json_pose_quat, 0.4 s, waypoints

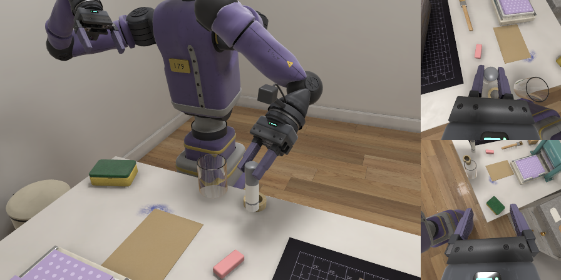R 327 -70 285, 40 66 -64, 92 -32 25, 68. L 429 316 125, 77 -28 -57, -34 -94 0, 24. Camera 884 492 459, -76 -42 -49, -46 89 -6
{"right": {"position": [0.327, -0.070, 0.285], "rotation": [0.145, -0.705, -0.567, -0.401], "gripper": 0.068}, "left": {"position": [0.429, 0.316, 0.125], "rotation": [0.078, 0.873, -0.153, 0.456], "gripper": 0.024}}

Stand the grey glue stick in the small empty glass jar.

{"right": {"position": [0.327, -0.071, 0.285], "rotation": [0.145, -0.705, -0.567, -0.402]}, "left": {"position": [0.404, 0.268, 0.186], "rotation": [0.110, 0.861, -0.215, 0.448], "gripper": 0.000}}
